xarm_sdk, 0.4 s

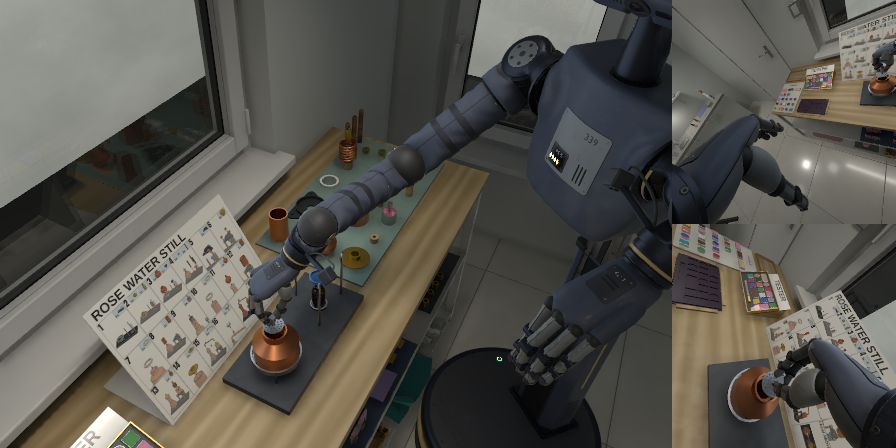R 679 -76 184, 0 0 -100, 100 5 0, 3, tips 15 37 124, 24 57 125, 6 53 125, -10 43 55, -22 42 51. L 410 351 521, 0 0 -100, -100 0 0, 96, tips 15 12 123, 21 -106 124, 4 -106 125, -13 -107 122, -28 -104 102. Base. Camera 810 645 1077, -26 -70 -66, -94 33 2
right.set_servo_cartesian([678.9, -75.8, 184.2, -179.8, 0.0, 92.6])
right.set_gripper_position(27)
right.move_thumb(14.9, 37.1, 124.1)
right.move_index(24.1, 57.1, 125.2)
right.move_middle(5.9, 53.2, 125.0)
right.move_ring(-10.2, 43.4, 55.5)
right.move_little(-21.9, 41.6, 50.6)
left.set_servo_cartesian([410.2, 350.6, 520.9, 179.9, -0.1, -89.8])
left.set_gripper_position(850)
left.move_thumb(15.0, 12.0, 123.1)
left.move_index(21.1, -105.7, 124.2)
left.move_middle(4.0, -106.2, 125.3)
left.move_ring(-12.5, -106.9, 121.5)
left.move_little(-28.1, -104.4, 102.2)
base.move(0.0, 0.0, 0.0)

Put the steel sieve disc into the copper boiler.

right.set_servo_cartesian([678.7, -77.3, 178.3, -179.8, 0.0, 92.5])
right.set_gripper_position(0)
right.move_thumb(15.0, 45.4, 121.0)
right.move_index(22.3, 49.4, 122.3)
right.move_middle(5.9, 51.0, 123.8)
right.move_ring(-10.4, 43.7, 55.2)
right.move_little(-21.4, 41.6, 50.6)
left.set_servo_cartesian([410.4, 351.0, 520.8, 179.9, -0.2, -89.8])
base.move(0.0, -0.1, 0.0)
